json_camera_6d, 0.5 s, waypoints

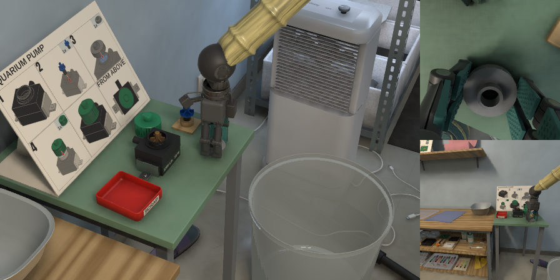R 11 6 1722, -2 78 63, 25 -61 76, 53. Camera 1109, 1 -78 -63
{"arm": {"position": [0.011, 0.006, 1.722], "rotation": [-0.969, -0.170, 0.180, 0.247, -0.607, 0.756], "gripper": 0.053}}

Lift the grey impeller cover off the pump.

{"arm": {"position": [0.011, 0.006, 1.722], "rotation": [-0.969, -0.171, 0.179, 0.247, -0.605, 0.757], "gripper": 0.068}}
